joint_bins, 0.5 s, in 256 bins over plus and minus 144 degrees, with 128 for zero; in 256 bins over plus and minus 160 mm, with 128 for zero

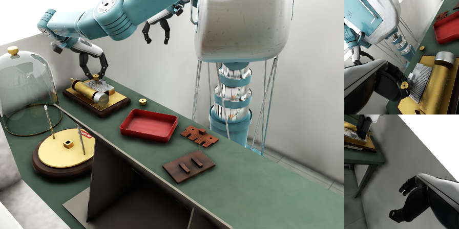R joints -2 13 -43 134 -22 -91 39, 323 -89 95, 0 0 -100, 100 0 0, 55, tips 15 12 124, 21 82 126, 4 82 125. L joints 64 23 -65 52 92 -99 -121, 470 196 71, -1 0 -100, 83 56 -1, 16, tips 15 -30 124, 24 -62 125, 6 -60 125. Torso joints 310. Base. Camera -24 1140 617, 19 -80 -57, -98 -22 -1

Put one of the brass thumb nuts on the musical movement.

128 128 128 128 128 128 128 147 128 128 128 128 128 128 128 128 128 128 129 129 130 128 128 130 46 125 144 133 130 117 131 128 122 131 128 128 128 128
